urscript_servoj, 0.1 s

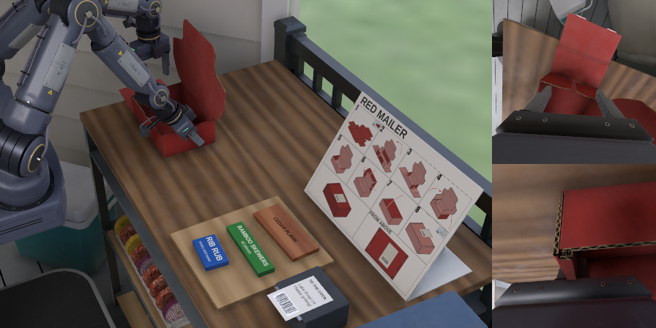R joints -40 55 -36 107 0 -2 19, 554 -101 886, 55 0 -84, 0 100 0, 9. L joints -47 61 -68 85 -140 -66 84, 524 142 970, -1 -4 -100, 97 26 -2, 87. Torso joints 547. Base. Camera -73 -1542 2043, 37 69 -62, 88 -47 1
servoj([-0.7063, 0.9671, -0.6346, 1.8731, -0.0010, -0.0404, 0.3262]) # right
rq_move(233) # right
servoj([-0.8277, 1.0688, -1.1816, 1.4916, -2.4383, -1.1516, 1.4636]) # left
rq_move(54) # left
set_torso([0.547])
set_base([0.000, 0.000, 0.0000])

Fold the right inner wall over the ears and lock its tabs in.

servoj([-0.6969, 1.0041, -0.6320, 1.8840, 0.0057, -0.1059, 0.3322]) # right
rq_move(234) # right
servoj([-0.7706, 1.0611, -1.2319, 1.4976, -2.3860, -1.1845, 1.6039]) # left
rq_move(120) # left
set_torso([0.546])
set_base([0.000, 0.000, -0.0001])
